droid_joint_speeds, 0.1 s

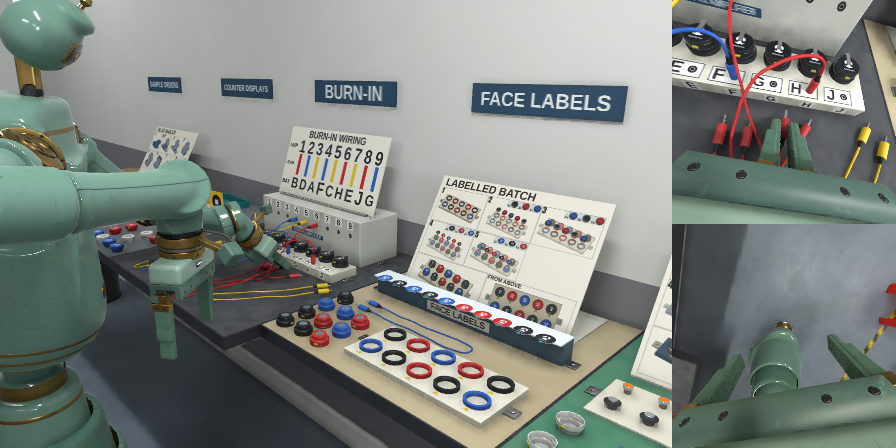R joints 60 98 -59 143 -122 98 -132, 284 -369 157, -1 0 -100, -54 -84 0, 110. L joints 48 28 -61 100 35 -100 105, 582 178 33, 68 20 -71, 29 -96 0, 10. Torso joints 304. Base. Camera 228 -1131 528, 34 90 -28, 93 -36 -1

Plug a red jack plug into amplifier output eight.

[0.01, 0.00, 0.01, 0.00, 0.00, 0.01, 0.00, 0.00, 0.21, 0.00, 0.35, 0.42, 0.64, -0.78, 0.03, 1.00, -0.003, 0.000, 0.000, 0.00]
